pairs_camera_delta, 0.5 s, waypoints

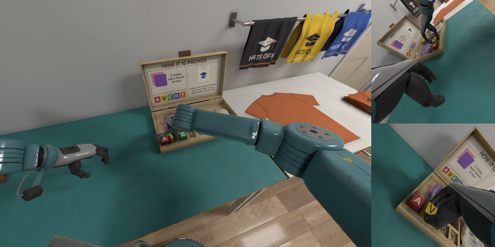R -51 52 605, 0 69 73, -32 -69 65, 27, tips 15 27 124, 21 69 125, 4 69 125. L -305 150 476, 0 68 73, -60 58 -55, 47, tips 15 -16 124, 22 -78 125, 4 -78 125. Base. Head 10 47. Camera 1327, 0 -69 -73

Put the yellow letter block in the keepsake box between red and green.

R: position x=+0 y=+3 z=+3 grip=-15 thumb thumb_x=+1 thumb_y=+16 thumb_z=-4 index index_x=+0 index_y=-10 index_z=-2 middle middle_x=+0 middle_y=-5 middle_z=-2 | L: position x=+0 y=+0 z=+0 grip=+1 thumb thumb_x=+0 thumb_y=+0 thumb_z=+0 index index_x=+0 index_y=+0 index_z=+0 middle middle_x=+0 middle_y=+1 middle_z=+0 | base forward=+0 left=+0 turn_left=+0.0
